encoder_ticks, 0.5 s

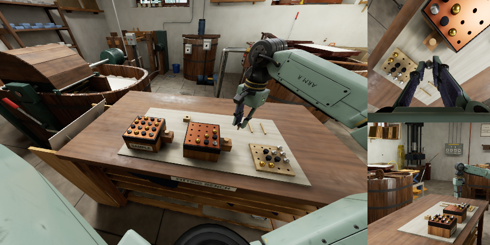R joints 51 114 -71 100 -63 103 -99, 675 37 170, 0 -1 -100, 42 91 0, 18. Torso joints 605. Base. Camera 230 43 485, 66 39 -64, 51 -86 0
2632,3344,1241,3188,1335,3220,921,18,605,0,0,2048

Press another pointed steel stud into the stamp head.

2506,3358,1253,3241,1366,3197,1103,0,606,0,0,2048
